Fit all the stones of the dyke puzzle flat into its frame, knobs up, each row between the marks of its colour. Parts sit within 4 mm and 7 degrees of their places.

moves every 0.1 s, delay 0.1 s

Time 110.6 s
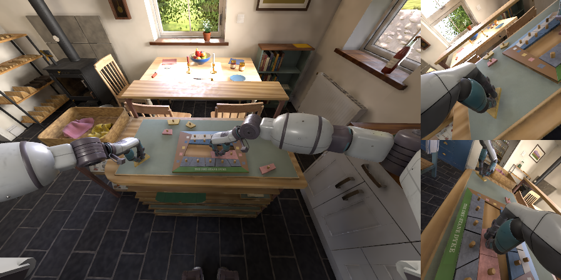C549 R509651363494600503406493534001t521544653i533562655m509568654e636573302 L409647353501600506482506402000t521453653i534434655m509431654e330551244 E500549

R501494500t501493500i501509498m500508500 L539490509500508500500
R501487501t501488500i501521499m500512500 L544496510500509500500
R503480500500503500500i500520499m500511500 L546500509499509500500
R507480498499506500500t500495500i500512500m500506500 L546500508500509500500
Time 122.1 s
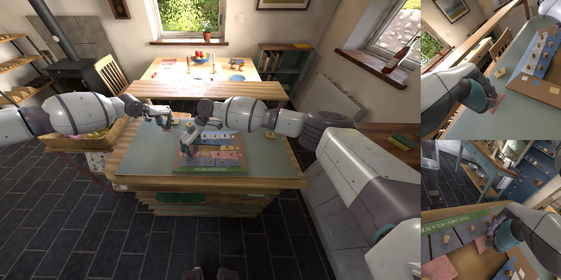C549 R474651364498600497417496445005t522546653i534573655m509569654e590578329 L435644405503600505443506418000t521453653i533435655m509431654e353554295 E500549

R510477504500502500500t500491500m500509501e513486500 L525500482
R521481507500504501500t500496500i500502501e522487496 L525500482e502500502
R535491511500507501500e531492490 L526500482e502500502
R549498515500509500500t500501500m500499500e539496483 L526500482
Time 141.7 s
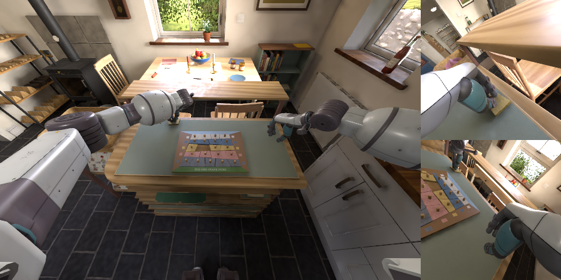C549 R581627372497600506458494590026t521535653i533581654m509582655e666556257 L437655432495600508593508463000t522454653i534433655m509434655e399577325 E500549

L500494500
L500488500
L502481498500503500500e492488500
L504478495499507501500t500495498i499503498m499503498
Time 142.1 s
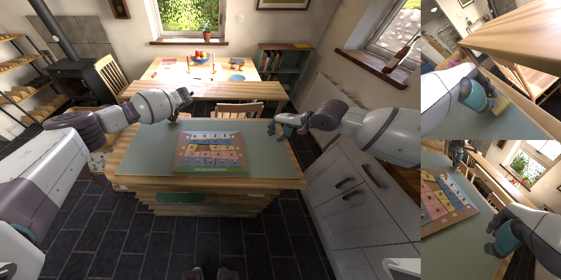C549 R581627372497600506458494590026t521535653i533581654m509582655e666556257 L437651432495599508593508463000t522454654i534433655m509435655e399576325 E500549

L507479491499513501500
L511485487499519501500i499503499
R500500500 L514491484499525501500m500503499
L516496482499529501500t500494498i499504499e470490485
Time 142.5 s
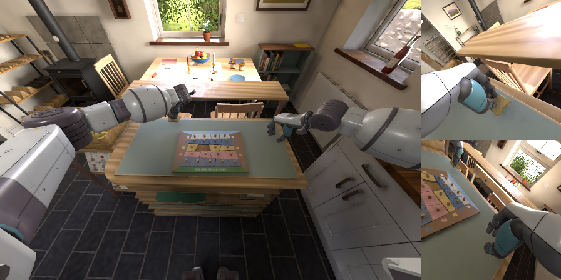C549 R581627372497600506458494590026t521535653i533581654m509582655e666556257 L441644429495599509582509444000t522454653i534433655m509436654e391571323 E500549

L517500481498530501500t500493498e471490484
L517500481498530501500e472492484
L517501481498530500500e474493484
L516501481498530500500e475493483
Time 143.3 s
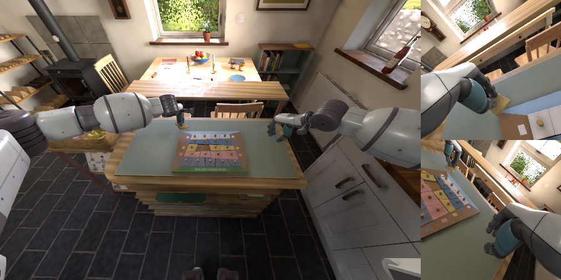C549 R581627371497600506458494590026t521535653i533581654m509582655e666556257 L455643413498600508509508401000t522454653i534433655m509436655e371564311 E500549

L516500482498530499500e487490490
L516499483499530499500e489488493
L516501482499530499500e492487496
L517500482498530499500
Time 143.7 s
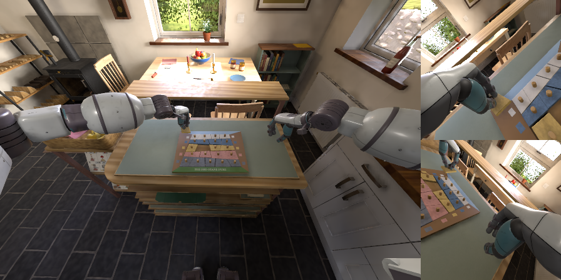C549 R581627371497600506458494590026t521535653i533581654m509582655e666556257 L462643406500600506467506406000t522454653i534433655m509436655e365560307 E500549

L516498484498530499500
L516500484498530499500
L516501484498529499500
L516499485498529499500
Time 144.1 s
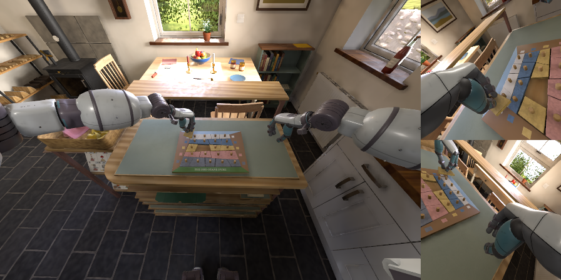C549 R581627371497600506458494590026t521535653i533581654m509582655e666556257 L469643398502600503430504429000t522454653i534433655m509436655e365554308 E500549

L516500484498529499500
L517500484498530498500
L517501483498530499500
L517500484498530499500
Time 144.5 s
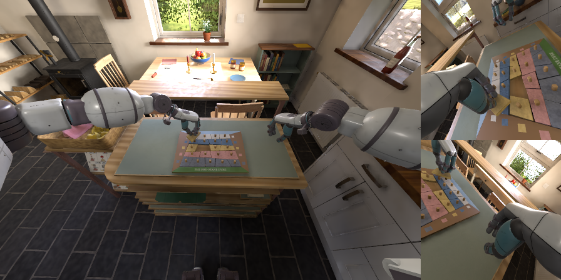C549 R581627371497600506458494590026t521535653i533581654m509582655e666556257 L476643391504600500407504464000t522454653i534433655m509436655e367556310 E500549

L518500483497530499500e520515513
L518501483497530499500e523512515
L518500484498531499500e526511517
L517501484497530499500e528511517
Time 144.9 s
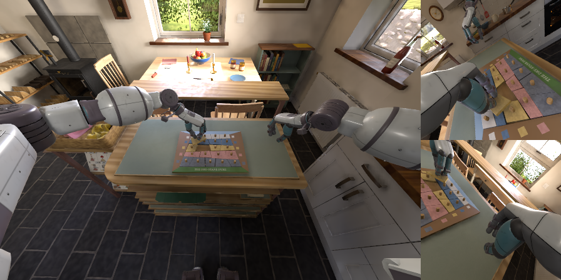C549 R581627372497600506458494590026t521535653i533581654m509582655e666556257 L483643383505600496400505506000t522454653i534433655m509436655e375563315 E500549

L516504485497527499500e528510517
L514507487498524499500e526509515
L510510490498518499500e521508511
L506510494499511499500
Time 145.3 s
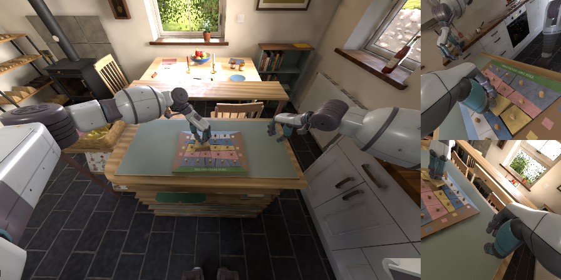C549 R581627371497600506458494590026t521535653i533581654m509582655e666556257 L489645377504600491410507542000t522454653i534433655m509436655e385567321 E500549

L503506498499505500500
L502505498
hold
L500500500
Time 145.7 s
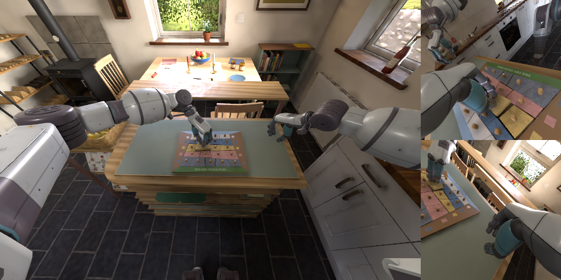C549 R581627372497600506458494590026t521535653i533581654m509582655e666556257 L490647376504599490413508548000t522454653i534433655m509436655e389569323 E500549

hold
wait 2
L500501499505504497500
L500502498510507494500
L499504497509506495500
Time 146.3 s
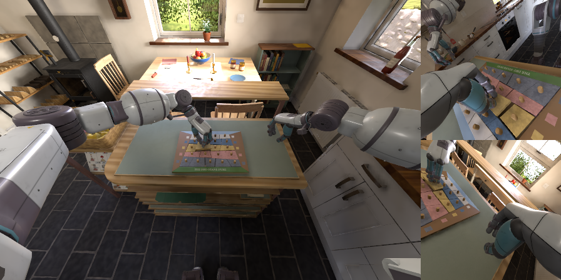C549 R581627372497600506458494590026t521535653i533581654m509582655e666556257 L490648376506600494415508552000t522454653i534433655m509436655e388569322 E500549

L499504499505502497500
L498503499
L497502499
L497501498
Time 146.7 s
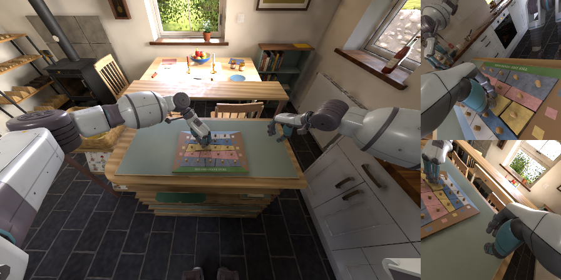C549 R581627372497600506458494590026t521535653i533581654m509582655e666556257 L490649376510599501417508555000t522454653i534433655m509436655e385571320 E500549

L497502498
L498503499498500501500
L500504501497500502500
L503506503495500503500
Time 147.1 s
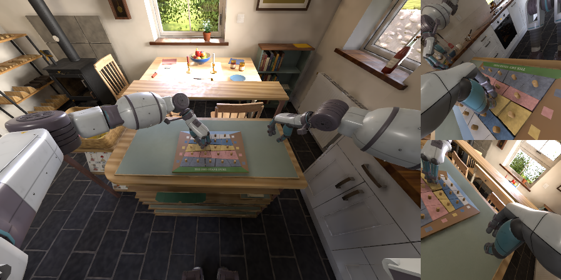C549 R581627372497600506458494590026t521535653i533581654m509582655e667556257 L489650375509600499417508555000t522454653i534433655m509436655e385571319 E500549

L503506504494500504500
L504505503495500504500
L503503502497500503500
L501502500e506497504
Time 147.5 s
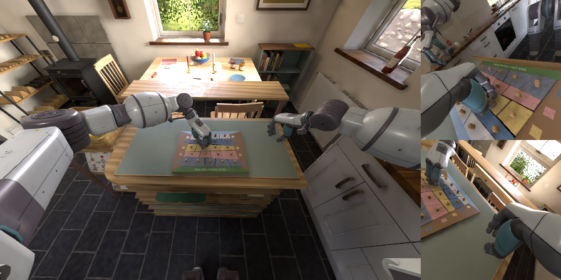C549 R581627372497600506458494590026t521535653i533581654m509582655e666556257 L490653376504600492416508554000t522454653i534433655m509436655e390572322 E500549

hold
L499501500500500500500
hold
L500501500
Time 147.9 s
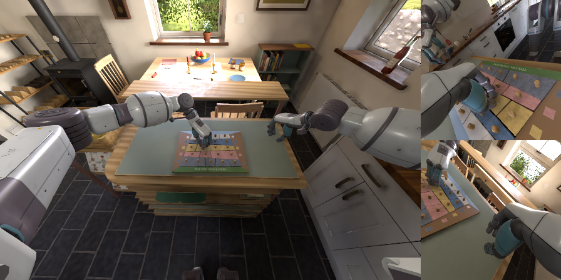C549 R581627372497600506458494590026t521535653i533581654m509582655e666556257 L490653376504600491416508554000t522454653i534434655m509436655e392572324 E500549

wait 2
L500502500t500497499i499499499m500498499
Lt500505500i501491500m500489500
Lt500511500i500492499m500484500
Lt499512501i501489500
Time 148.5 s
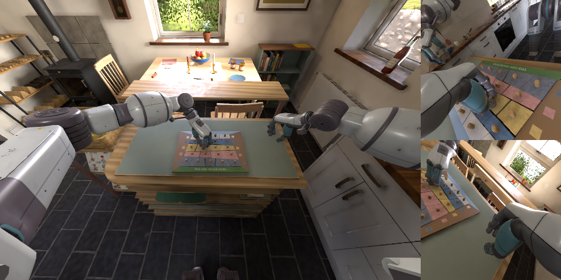C549 R581627372497600506458494590026t521535653i533581654m509582655e666556257 L490653376504600491416508554005t522455653i534429654m509430654e392572324 E500549

L500501500t499512501i499491500m500491500
L499499500t499511501m500497500
L499494500t499510500
L498487501t500507500
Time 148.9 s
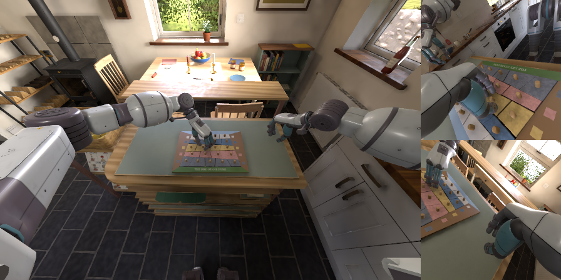C549 R581627372497600506458494590026t521535653i533581654m509582655e666556257 L490653376503600491416508554028t521467653i533419654m509419654e391571324 E500549

L496479500500497500500t500499500
L491476499500493500500t500496500
L482475498500487500500t500495500e470483487
L473475498501481500500
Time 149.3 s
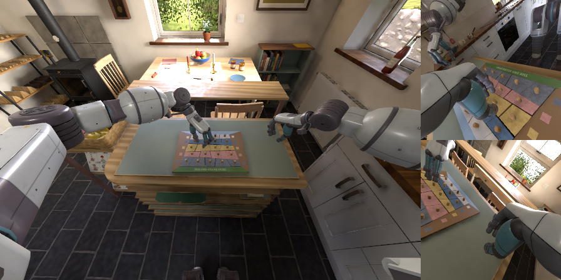C549 R581627372497600506458494590026t521535653i533581654m509582655e666556257 L487644376504600492413507548029t521468653i533418654m509419654e387568322 E500549

L465475497501476500500i500501500
L461474497501473500500
L459474497501472501500e452478461
L459476497501471501500e455476460
